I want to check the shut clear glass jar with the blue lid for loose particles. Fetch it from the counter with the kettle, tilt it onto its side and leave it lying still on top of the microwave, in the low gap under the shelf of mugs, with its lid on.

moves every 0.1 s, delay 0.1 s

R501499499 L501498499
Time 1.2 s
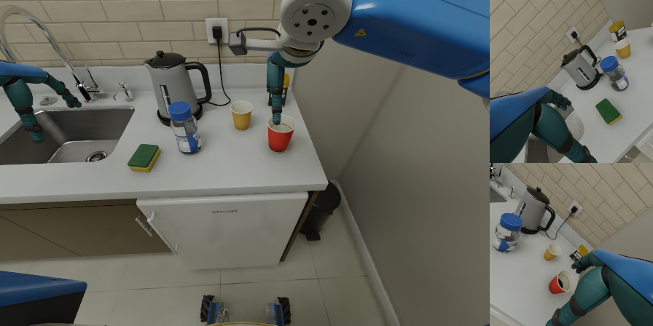C549 R518560341500600500503500600096t515488623i521606624m504606625e597532302 L405564334500600500497500400096t515512623i521394624m504394625e369568256 E501549

R503499493 L506499504500502498500
R507499485 L513500512499504495500
R512498476e513491489 L522501521498507492500
R514498470e517484484 L528501529497509489500
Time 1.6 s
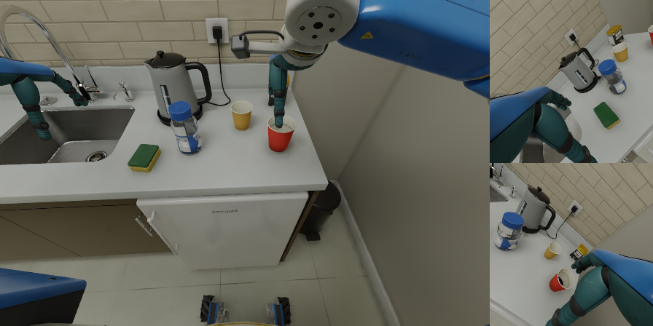C549 R520560336500600500503500600096t515488623i521606624m504606625e600531300 L410565339506600498492498400096t515512623i521394624m504394625e370567260 E501549

R515498468 L533502534496511487500
R515499467 L537503538496513485500
R513499472 L538505540496513485500
R510499478 L538506541497513485500
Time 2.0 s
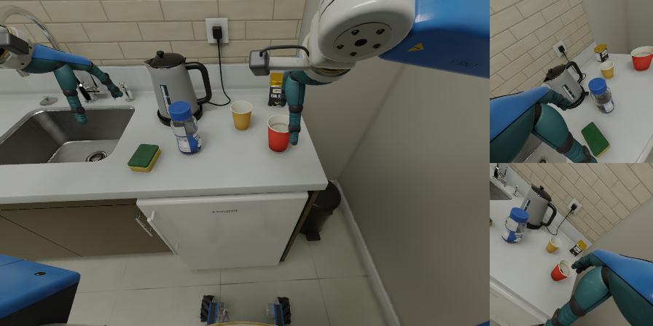C549 R525559324500600500503500600096t515488623i521606624m504606625e606527294 L424567353524597489475495403096t515512623i521394624m504394625e377569276 E501549

R507499485 L538508540497512485500
L537510539497512485500
L535512537496512486500
L532514534497511487500
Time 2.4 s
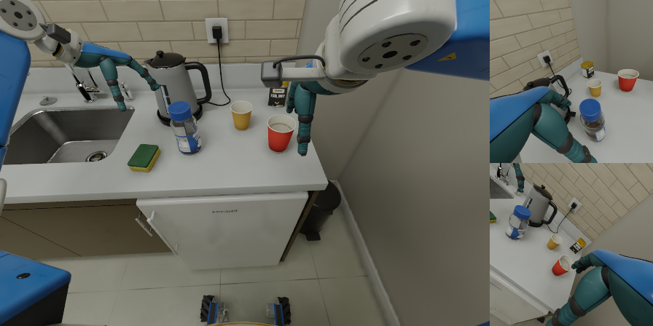C549 R526560320500600500503500600096t515488623i521606624m504606625e608527292 L439571368540589478458497409096t515512623i521394624m504394625e390573292 E501549

L528514529497510488500
L523513523498508490500
L515507513499505494500
hold
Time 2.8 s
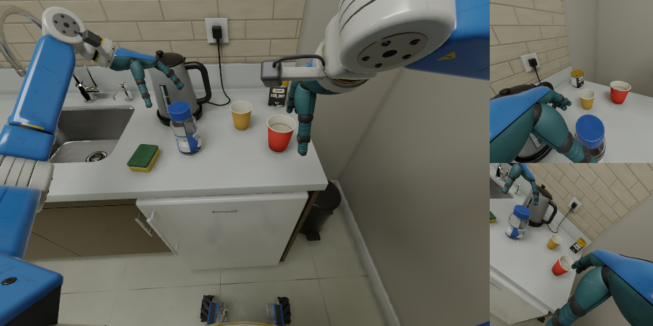C549 R526560320500600500503500600096t515488623i521606624m504606625e608527292 L448576377548582469447499415096t515512623i521394624m504394625e400575300 E501549

hold
hold
L500498499
hold
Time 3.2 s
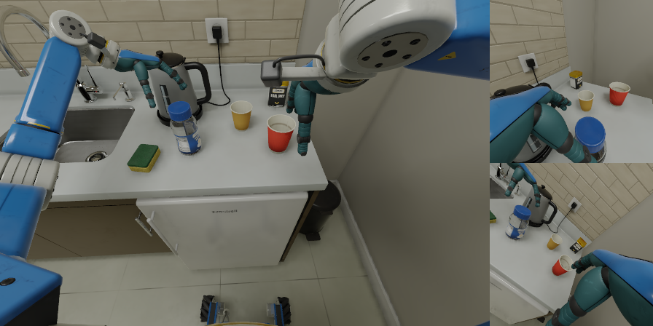C549 R526559320500600500503500600096t515488623i521606624m504606625e608527293 L448576378549582470447500415096t515512623i521394624m504394625e401575301 E501549

hold
R501498498
hold
R501498498
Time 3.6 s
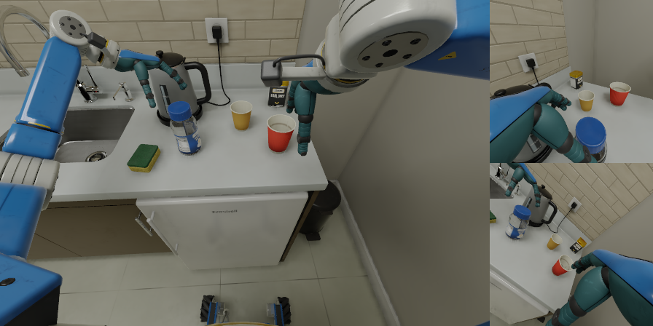C549 R526559320500600500503500600096t515488623i521606624m504606625e608527292 L449576378548582470447500415096t515512623i521394624m504394625e401575300 E501549

hold
hold
L503509497
L506520495
L509532492
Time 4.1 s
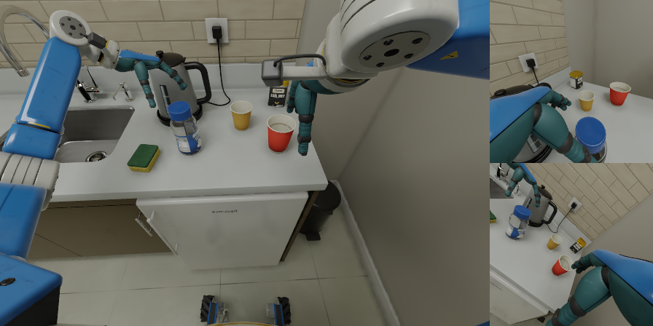C549 R526559320500600500503500600096t515488623i521606624m504606625e608527292 L449578377548582470447500415096t515512623i521394624m504394625e400577299 E501549

L510536492
L511538491
L510533492t500497501i500503501m500504500
L508527493t500489503i500507502m500504501
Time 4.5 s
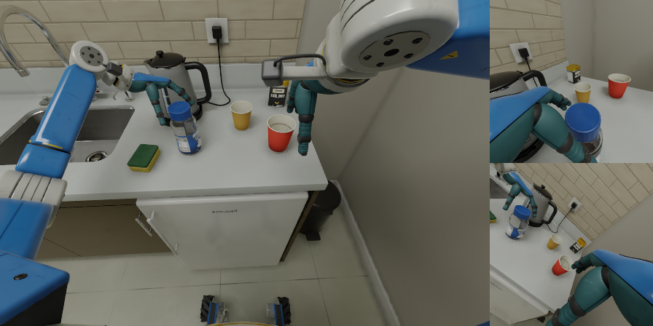C549 R526559320500600500503500600096t515488623i521606624m504606625e608527292 L453593374548582470447500415096t515512623i521394624m504394625e401586295 E501549

L506519495t500497501i500503501m500503500
L504510497t500485503i500510502m500506500
Lt500503499i500498499m500500499
Lm500499500
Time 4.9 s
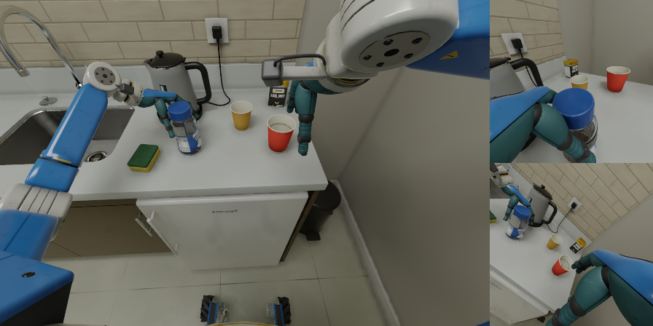C549 R526559320500600500503500600096t515488623i521606624m504606625e608527292 L455600373549582470447500415087t515503626i521403627m504400625e401589293 E501549

Li500501499m500505500
Lm500505500
Li500505500m500505500
Li500504500m500505500
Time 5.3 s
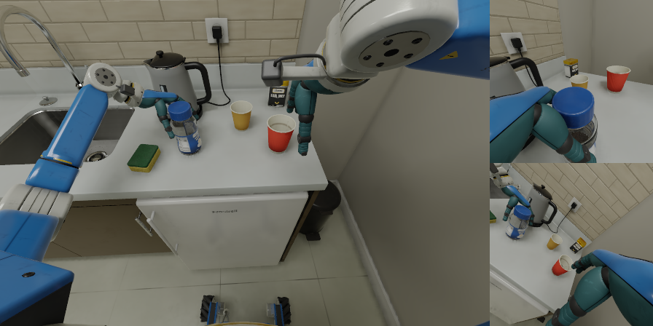C549 R526559320500600500503500600096t515488623i521606624m504606625e608527292 L455600373548582470447500415090t515508624i521404626m504403625e401589293 E501549

Li500504500m500505500
Li500505500m500505500
Li500505500m500505500
Li500499500m500505500
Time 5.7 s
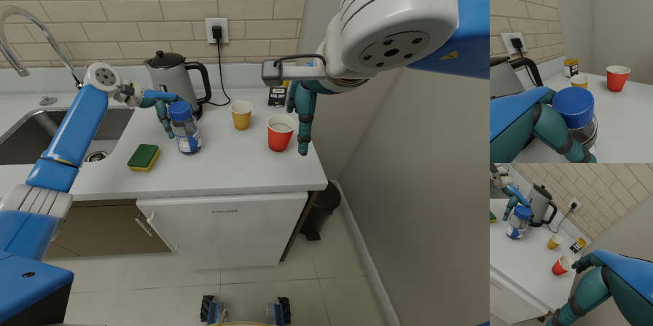C549 R526559320500600500503500600096t515488623i521606624m504606625e608527292 L455600373548582470447500415084t515508624i521409625m504410625e401589293 E501549

Li500499500m500505500
Lt500493502i500504501m500501500
Lt500478503i500515500m500506499
Lt501460501i499526498m500512498
Lt502450495i499533495m500517497
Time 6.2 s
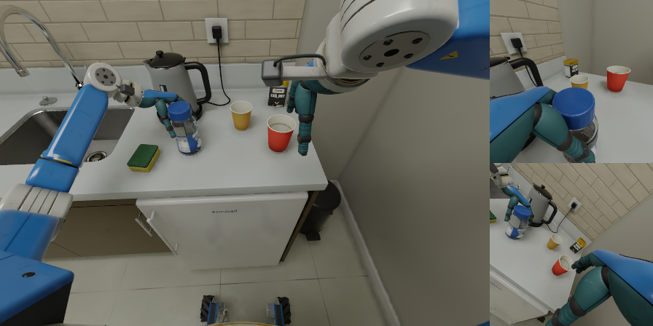C549 R526559320500600500503500600096t515488623i521606624m504606625e608527292 L455600373548582470447500415074t515500626i521411626m504412625e401589293 E501549

Li499533495m500517497
Lt503456494i499535494m500519497
Lt503457494
hold
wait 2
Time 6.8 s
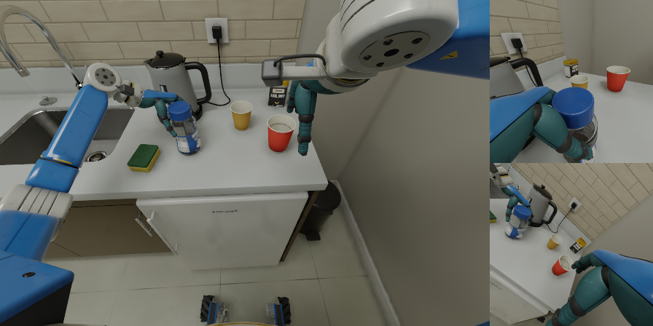C549 R526559320500600500503500600096t515488623i521606624m504606625e608527292 L455600373549582470447500415071t515498626i520412626m504413625e401590293 E501549

hold
L501498499
L502497498
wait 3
L501488499
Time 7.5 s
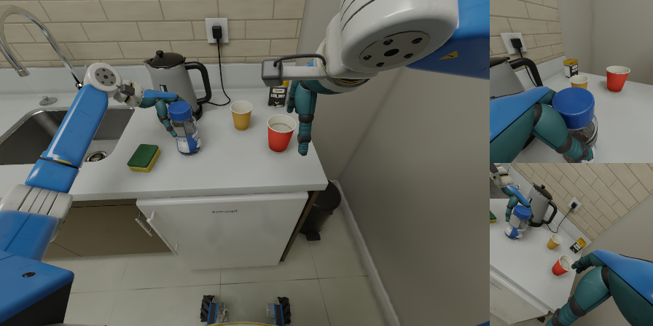C549 R526559320500600500503500600096t515488623i521606624m504606625e608527292 L455600373548582470447500415071t515498626i520412626m504413625e401590293 E501549

L501477499
L501465499503500500500
L501458498505501501500
L501458496511503503500
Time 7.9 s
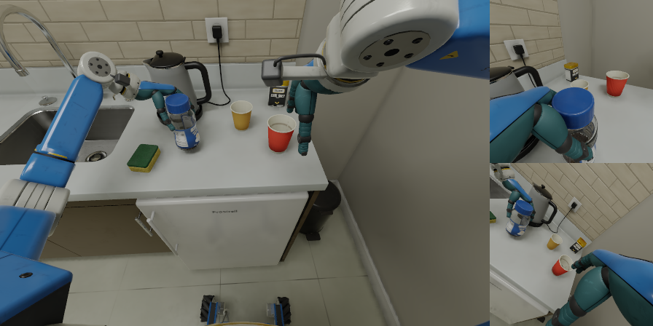C549 R526559320500600500503500600096t515488623i521606624m504606625e608527292 L455590373548583472447502415071t515498626i520412626m503413625e400586294 E501549

L501460495516505505500
L501464494519506506500
R501498498 L502464492519507506500
L501465490519506506500
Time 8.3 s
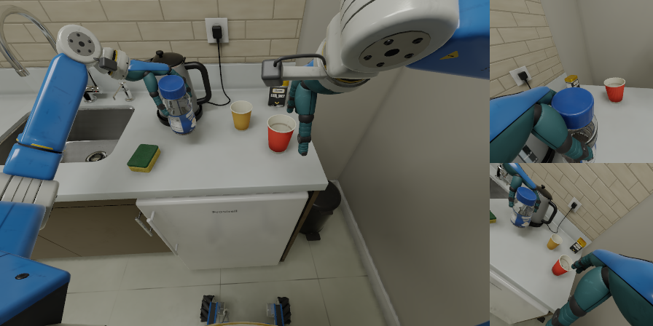C549 R526559320500600500503500600096t515488623i521606624m504606625e608527292 L455576372540591489440517422071t515498626i520412626m503413625e397582294 E501549

L502465488519506506500
L501467485519506506500
L501468482520507506500
L500469480520507506500
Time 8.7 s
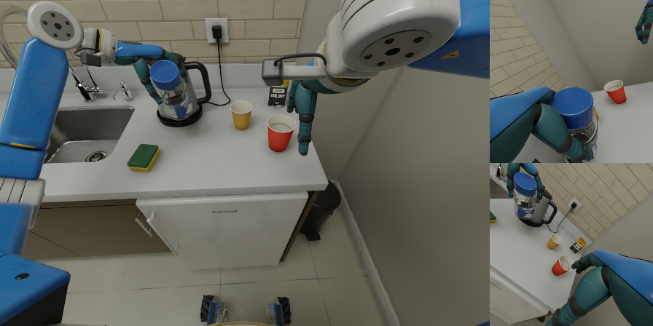C549 R526559320500600500503500600096t515488623i521606624m504606625e608526292 L455564368533594510432531434071t515498626i520412626m503413625e394579292 E501549

L500471478520506506500
L500473476519506506500
L500475474519506507500t500455494i501533494m501516497
L500477472519506507500
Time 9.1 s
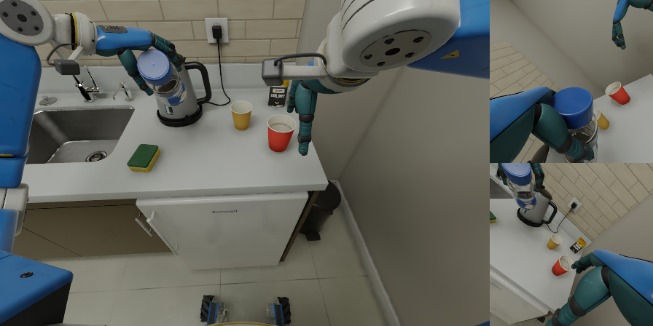C549 R526559320500600500503500600096t515488623i521606624m504606625e608526292 L454555360527591532424541450071t516499626i520412626m504413625e389579288 E501549

L500479470520506506500
L500480469520506506500
L500482469519507506500
L500483469519507506500
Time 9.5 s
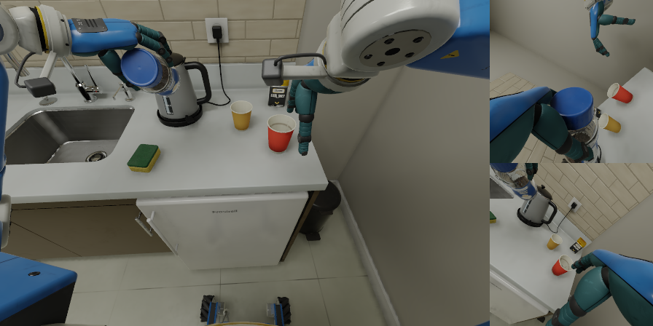C549 R526559320500600500503500600096t515488623i521606624m504606625e608527292 L454547350523581554417545468071t515499625i522413626m505413625e385581282 E501549

L499484469519506506500
L499484468519506506500
L499484468520506506500
L500485469519506506500
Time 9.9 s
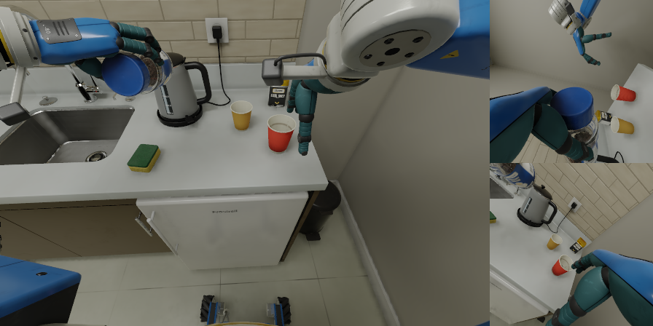C549 R526559320500600500503500600096t515488623i521606624m504606625e608527292 L453542339523566571411545487071t515499625i522413626m505413625e383586275 E501549

L500487472517506506500
L500488477515505505500
L500490482512504504500
L501493489507502502500
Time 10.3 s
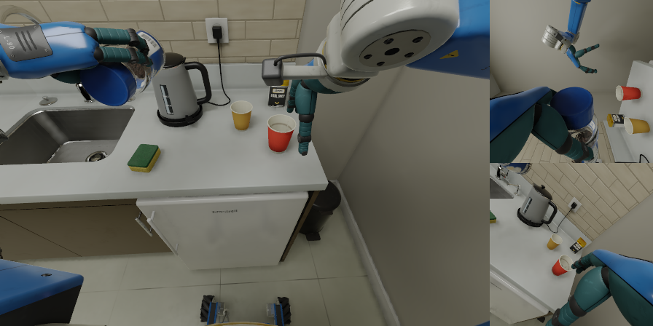C549 R526559320500600500503500600096t515488623i521606624m504606625e608527292 L452537331524552582408540502071t515499625i522413626m505413625e383589272 E501549

L501496494
hold
hold
hold
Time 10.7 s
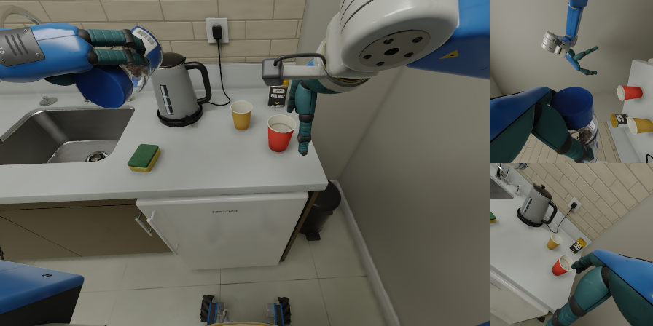C549 R526559320500600500503500600096t515488623i521606624m504606625e608527292 L452537330525550583408539503071t515499625i522413626m505413625e383590271 E501549

hold
hold
Lt502454495i498532495
hold
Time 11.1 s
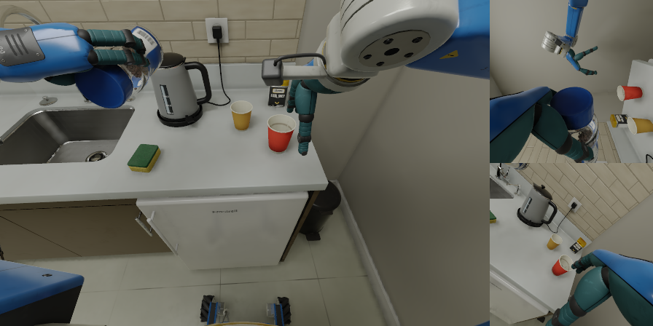C549 R526559320500600500503500600096t515488623i521606624m504606625e608527292 L452537330525551583408539503071t516499625i522413626m505413625e383590271 E501549

hold
hold
hold
hold
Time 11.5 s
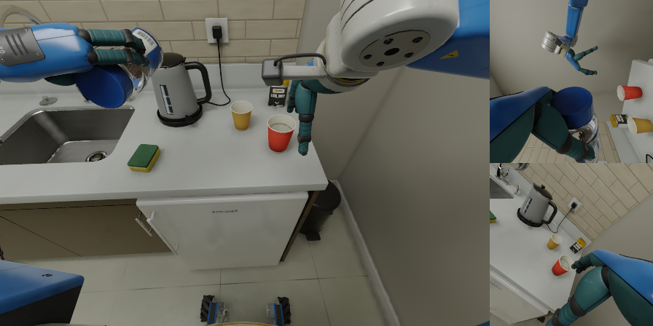C549 R526559320500600500503500600096t515488623i521606624m504606625e608527292 L452537330525551583408539503071t517499626i521413626m505414625e383590271 E501549

Lt499454494
hold
hold
hold
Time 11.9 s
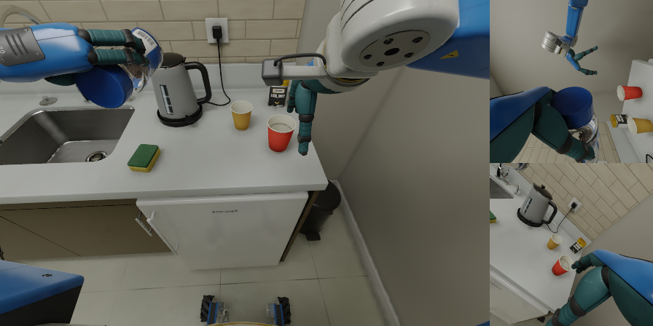C549 R526559320500600500503500600096t515488623i521606624m504606625e608527292 L452537330525551583408539503071t517499626i521413626m505414625e383590271 E501549

E508494
Lt498454494 E532476
E565450
E598425
E619409
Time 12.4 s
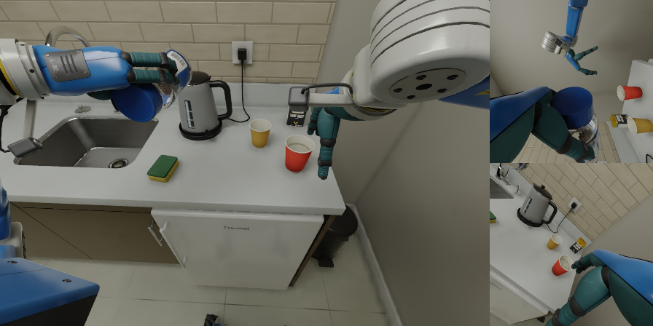C540 R544563312500600500523500597096t515488623i521606624m504606625e619530268 L474540336541551576411539522071t517499625i521413626m505414625e394593293 E513540

L501497498501500500500 E622407
E605419
E572445
Lt497454494
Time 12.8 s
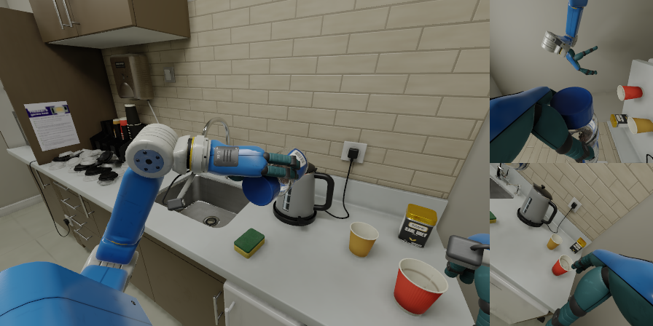C520 R578571282500600500564500577096t515488623i521606624m504606625e625539210 L525549335570550550430539559071t517499625i521413626m505414625e435602332 E539520

hold
hold
hold
hold
hold
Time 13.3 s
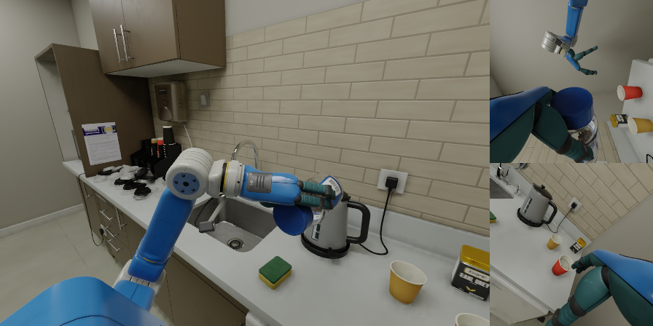C517 R581572278500600500568500573096t515488623i521606624m504606625e624540203 L531550334573550546433539563071t515499625i521413626m505413625e441603335 E542517

hold
B500502500
B499506500
B497512500
B496518500
L494498500 B495523501
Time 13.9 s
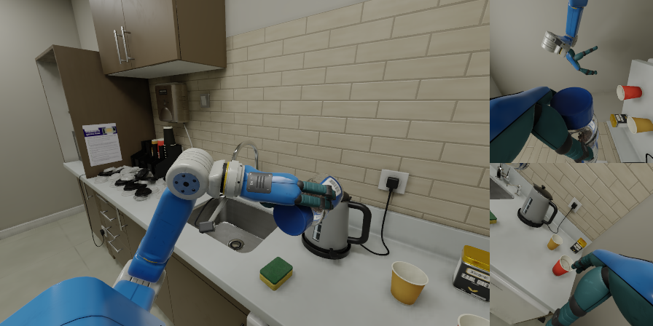C517 R580573278500600500568500573096t515488623i521606624m504606625e621540205 L531550334573551546433539563071t515499625i521413626m505413625e438603337 E542517

B494529501
B493534501
B492539500
B491543501
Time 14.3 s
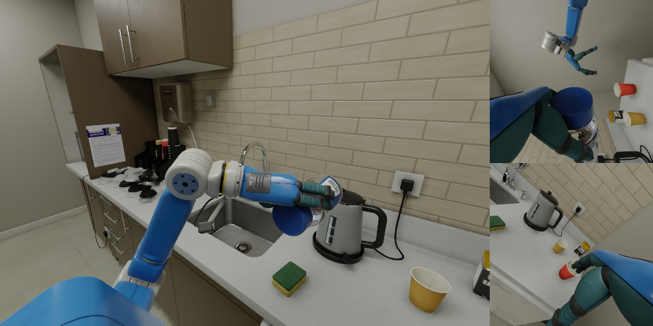C517 R580573278500600500568500573096t515488623i521606624m504606625e621540205 L531550334573551546433539563071t515499625i521413626m505413625e438603337 E542517

B490548501
B489553501
Lt500455495 B488558501
B488561501
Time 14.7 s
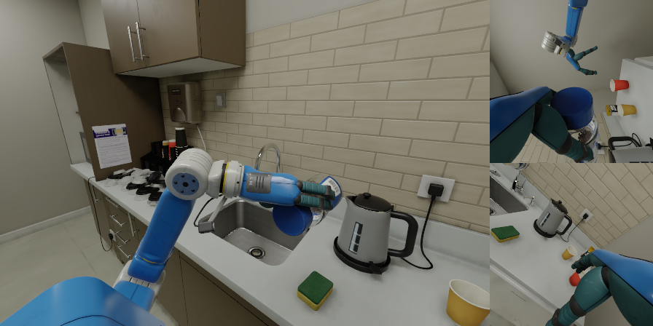C517 R580573278500600500568500573096t515488623i521606624m504606625e620540206 L531550334573551546433539563071t515499625i521413626m505413625e437603338 E542517

B487564501
B486566502
B485569502
B486571502
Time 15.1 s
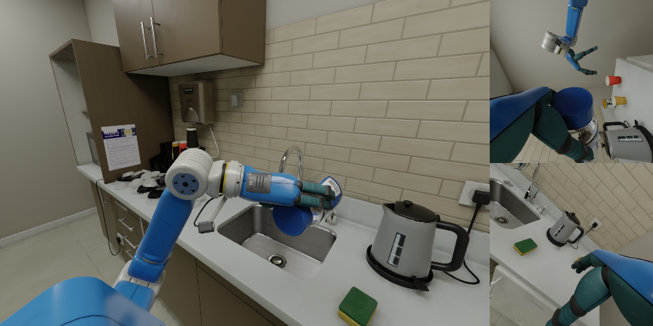C517 R580573278500600500568500573096t515488623i521606624m504606625e620540205 L531550334573551546433539563071t515499625i521413626m505413625e437603337 E542517

B485573501
B485576501
B484576502
B484577502
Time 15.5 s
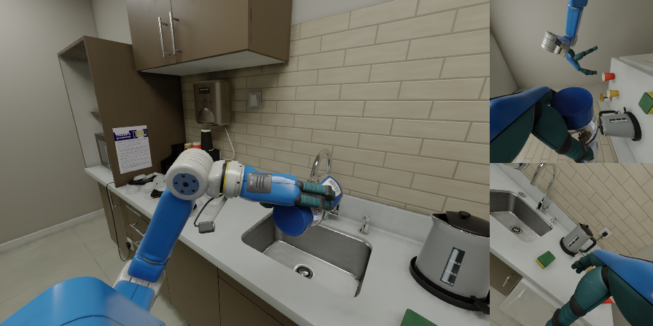C517 R581573278500600500568500573096t515488623i521606624m504606625e620540206 L531550334573551546433539563071t515499625i521413626m505413625e437603338 E542517

B484577502
B485575501
B485574501
B484574502
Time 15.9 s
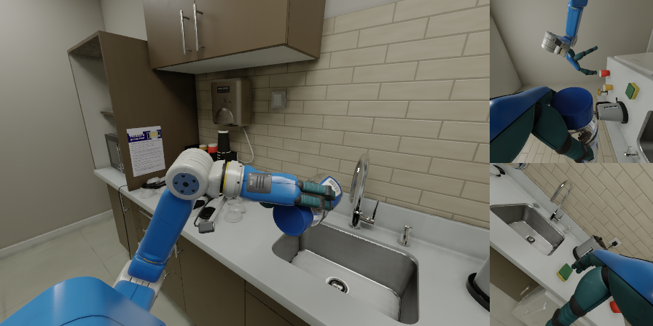C517 R581572278500600500568500573096t515488623i521606624m504606625e621540205 L531550334573550546433539563071t515499625i521413626m505413625e438603337 E542517

B485573502
B486570501
B486568501
B486565502
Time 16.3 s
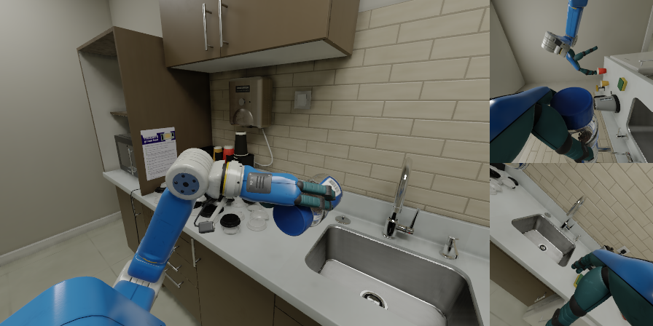C517 R581572278500600500568500573096t515488623i521606624m504606625e621540205 L531550334573550546433539563071t515499625i521413626m505413625e438603337 E542517

B487560502
B488558501
B489554501
B490549501
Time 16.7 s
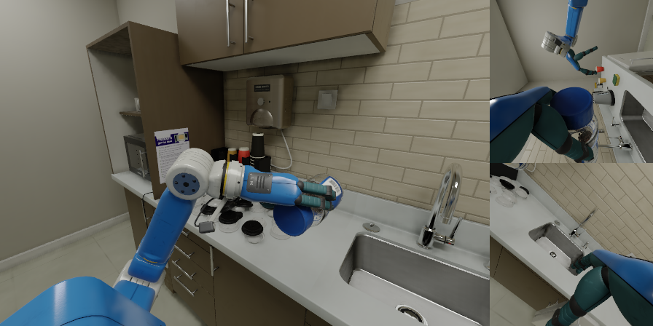C517 R581572278500600500568500573096t515488623i521606624m504606625e622540204 L531550334573550546433539563071t515499625i521413626m505413625e439603336 E542517

B491544501
B492540501
B493534501
B494530500
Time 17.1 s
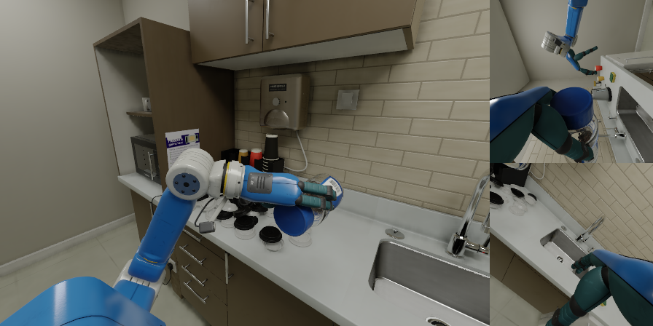C517 R581572277500600500568500573096t515488623i521606624m504606625e623540203 L532550333573550546433539563071t515499625i521413626m505413625e440603335 E542517

B495524500
B496518500
B497512501
B499507501
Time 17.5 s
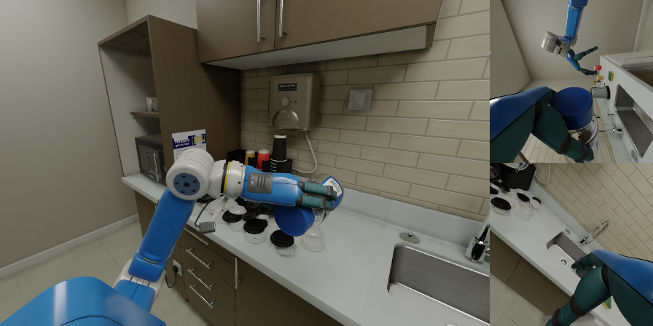C517 R581572277500600500568500573096t515488623i521606624m504606625e625540202 L532550333573550546433539563071t515499625i521413626m505413625e442603335 E542517

B500504500
B500505500
B499510500
B499517500
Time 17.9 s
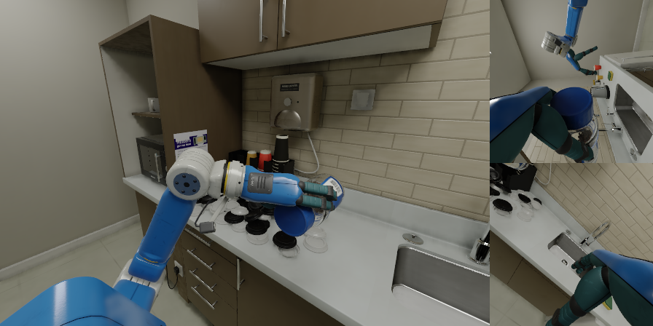C517 R581573278500600500568500573096t515488623i521606624m504606625e623540203 L531550334573551546433539563071t515499625i521413626m505413625e440603336 E542517

B498523500
B498529501
B497534501
B497539501
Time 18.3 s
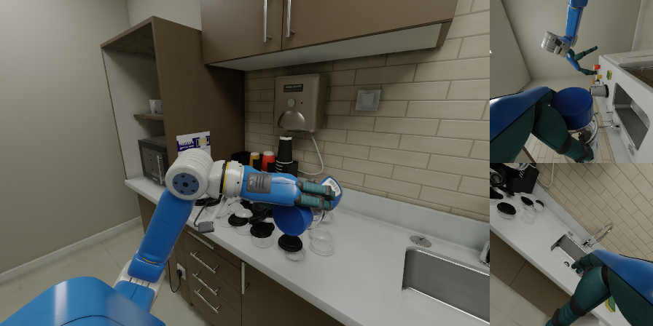C517 R580573278500600500568500573096t515488623i521606624m504606625e621540206 L531550334573551546433539563071t515499625i521413626m505413625e438604337 E542517

B497544501
B497548501
B496553501
B496558501
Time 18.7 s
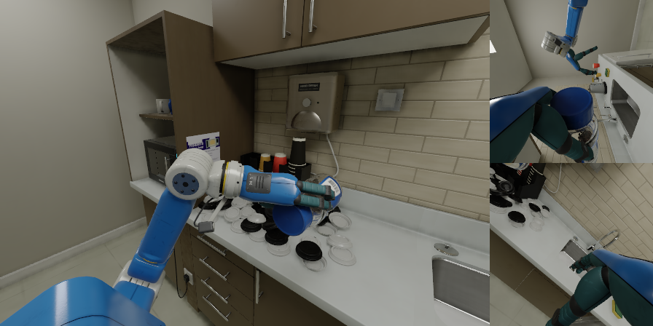C517 R580573278500600500568500573096t515488623i521606624m504606625e621540206 L531550334573551546433539563071t515499625i521413626m505413625e438603338 E542517

B495562502
B495565502
B495568502
B495572501
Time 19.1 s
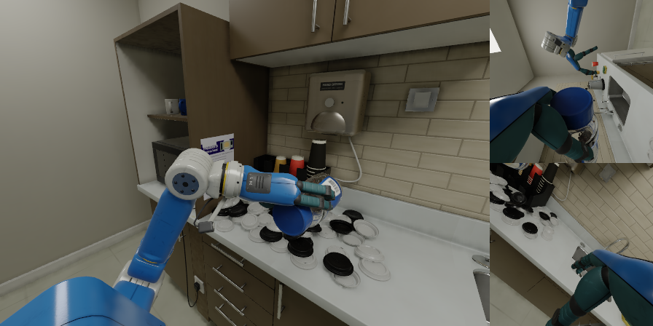C517 R580573278500600500568500573096t515488623i521606624m504606625e620540206 L531550334573551546433539563071t515499625i521413626m505413625e437603338 E542517

B495573501
B494575502
B494576502
B494577502
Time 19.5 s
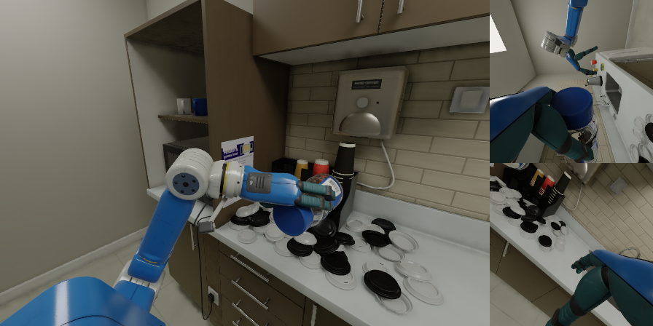C517 R581573278500600500568500573096t515488623i521606624m504606625e620540206 L531550334573551546433539563071t515499625i521413626m505413625e437603338 E542517

B495577502
B495578502
B494578502
B494576502
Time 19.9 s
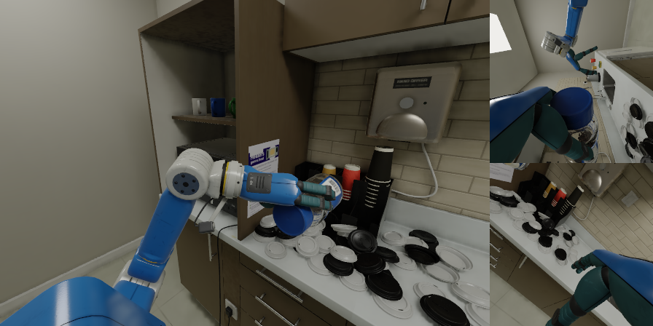C517 R581573278500600500568500573096t515488623i521606624m504606625e621540206 L531550334573550546433539563071t515499625i521413626m505413625e437603338 E542517

B494575502
B495573502
B495571502
B495569502
